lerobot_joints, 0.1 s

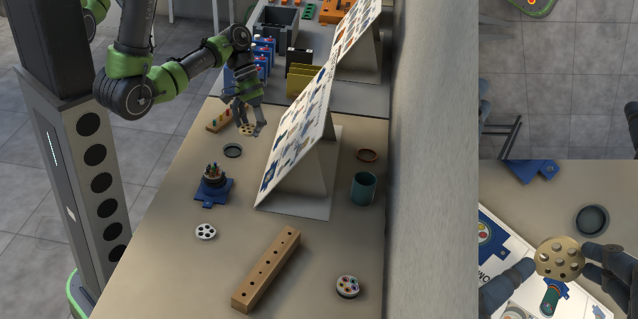R joints -7 -30 124 -40 -101 -83, 264 -268 974, 0 0 -100, 10 100 0, 44, tips 0 -31 145, 12 30 146, -12 30 147. L joints 31 -16 126 -42 -105 -104, 271 420 1043, 0 0 -100, -51 86 0, 126, tips 0 75 145, 12 -74 147, -12 -74 147. Torso joints 813. Base. Camera -513 -1113 1802, 51 58 -64, 75 -66 0
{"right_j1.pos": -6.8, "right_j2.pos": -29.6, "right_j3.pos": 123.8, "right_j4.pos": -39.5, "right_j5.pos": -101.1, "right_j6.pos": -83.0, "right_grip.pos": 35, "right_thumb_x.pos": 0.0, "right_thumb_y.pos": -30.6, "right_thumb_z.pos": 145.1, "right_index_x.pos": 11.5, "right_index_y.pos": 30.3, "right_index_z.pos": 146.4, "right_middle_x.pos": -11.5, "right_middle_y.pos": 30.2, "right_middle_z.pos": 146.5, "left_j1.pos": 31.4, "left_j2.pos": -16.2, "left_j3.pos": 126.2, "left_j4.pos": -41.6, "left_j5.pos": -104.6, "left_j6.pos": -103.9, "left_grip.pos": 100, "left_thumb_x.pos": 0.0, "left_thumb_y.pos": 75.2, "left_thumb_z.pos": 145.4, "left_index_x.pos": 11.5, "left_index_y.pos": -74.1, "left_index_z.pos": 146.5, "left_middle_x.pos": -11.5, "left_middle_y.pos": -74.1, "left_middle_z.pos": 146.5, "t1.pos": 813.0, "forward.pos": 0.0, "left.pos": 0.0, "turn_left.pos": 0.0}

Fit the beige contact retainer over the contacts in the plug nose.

{"right_j1.pos": -6.9, "right_j2.pos": -29.5, "right_j3.pos": 123.8, "right_j4.pos": -39.6, "right_j5.pos": -101.2, "right_j6.pos": -83.0, "right_grip.pos": 23, "right_thumb_x.pos": 0.0, "right_thumb_y.pos": -23.0, "right_thumb_z.pos": 143.7, "right_index_x.pos": 11.5, "right_index_y.pos": 24.5, "right_index_z.pos": 145.7, "right_middle_x.pos": -11.5, "right_middle_y.pos": 24.4, "right_middle_z.pos": 145.6, "left_j1.pos": 31.4, "left_j2.pos": -16.2, "left_j3.pos": 126.2, "left_j4.pos": -41.6, "left_j5.pos": -104.6, "left_j6.pos": -103.9, "left_grip.pos": 100, "left_thumb_x.pos": 0.0, "left_thumb_y.pos": 75.2, "left_thumb_z.pos": 145.4, "left_index_x.pos": 11.5, "left_index_y.pos": -74.1, "left_index_z.pos": 146.5, "left_middle_x.pos": -11.5, "left_middle_y.pos": -74.1, "left_middle_z.pos": 146.5, "t1.pos": 813.0, "forward.pos": -6.7, "left.pos": 13.1, "turn_left.pos": -6.5}
